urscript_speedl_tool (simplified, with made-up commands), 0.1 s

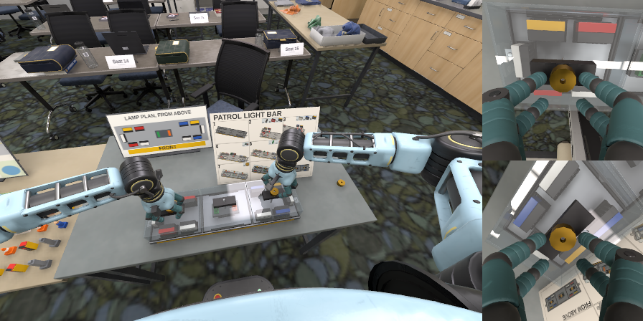R 131 565 312, 0 100 0, -79 0 62, 36, tips 19 -26 131, 19 26 131, -19 26 131, -19 -26 131. L -233 565 219, 0 100 0, 98 0 20, 36, tips 19 26 131, 19 -26 131, -19 -26 131, -19 25 131. Base. Camera 1531, 0 79 61, 100 0 0

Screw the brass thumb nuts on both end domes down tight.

right: speedl(in_tool([0.005, 0.039, 0.000, 0.00, 0.00, -2.10]), a=5)
right: rq_move(174)
right: set_thumb([0.000, 0.000, 0.000])
right: set_index([0.000, 0.000, 0.000])
right: set_middle([0.000, 0.000, 0.000])
right: set_ring([0.000, 0.000, 0.000])
left: speedl(in_tool([0.006, 0.041, 0.003, 0.00, 0.00, -2.07]), a=5)
left: rq_move(174)
left: set_thumb([0.000, 0.000, 0.000])
left: set_index([0.000, 0.000, 0.000])
left: set_middle([0.000, 0.000, 0.000])
left: set_ring([0.000, 0.000, 0.000])
set_base([0.000, 0.000, 0.00])
